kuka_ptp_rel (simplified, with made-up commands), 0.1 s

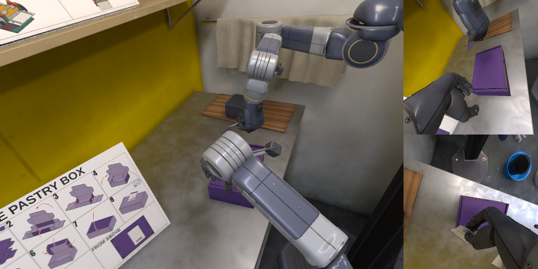R joints 33 91 -88 108 79 -96 -63, 437 -161 197, 57 -51 -64, -46 45 -77, 0, tips 16 40 124, 24 51 125, 7 50 122, -10 43 56, -22 42 51. L joints 37 60 -65 91 77 -80 -31, 489 73 164, 0 0 -100, -28 96 0, 31, tips 15 -24 124, 21 -70 126, 4 -70 126, -12 -70 122, -27 -73 109. Torso joints 636. Base. Camera 459 470 640, 15 -78 -61, -99 -9 -12

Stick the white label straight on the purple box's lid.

R: PTP_REL {A1 -2.08, A2 0.07, A3 -0.54, A4 0.55, A5 -1.06, A6 0.49, A7 -1.05}
R: GRIP(0.4)
L: GRIP(31.4)
